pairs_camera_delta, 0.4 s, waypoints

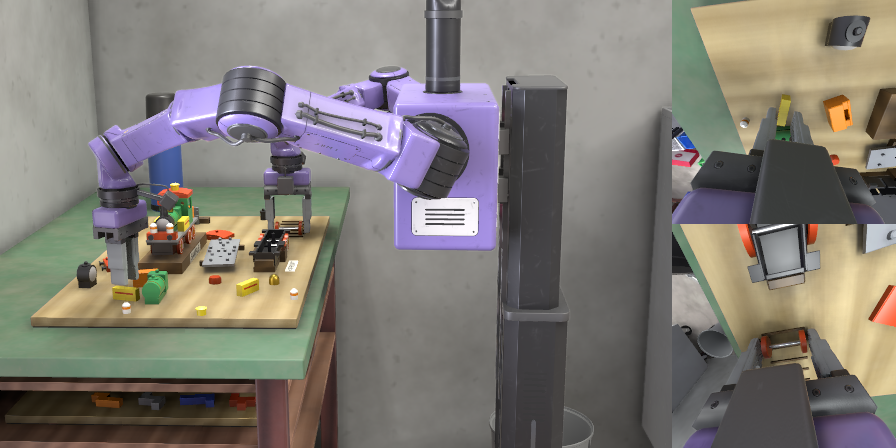R -100 5 2024, 2 97 24, -100 0 7, 66. L -359 86 1617, 2 97 24, 34 -23 91, 23. Base. Camera 526, -2 -97 -24

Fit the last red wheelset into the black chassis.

R: position x=+0 y=+2 z=+1 rotation rx=+0.0 ry=+0.0 rz=+0.1 | L: position x=+0 y=+0 z=+0 | base forward=+0 left=+0 turn_left=+0.0
